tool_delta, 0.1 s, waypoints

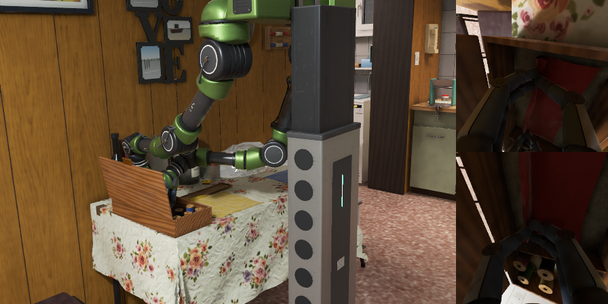R -274 597 1673, -26 92 -28, 65 38 66, 0, tips 0 -9 144, 12 3 146, -12 3 146. L -404 597 1799, -27 92 -27, 65 38 66, 0, tips 0 12 144, 12 0 145, -12 -1 145. Base. Camera 647, -1 22 98, 100 3 0

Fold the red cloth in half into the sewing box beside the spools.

R499497510499501500500t500521488i500482491m500485491 L500498510501499500501t500482492i500514493m500514493 B500500500
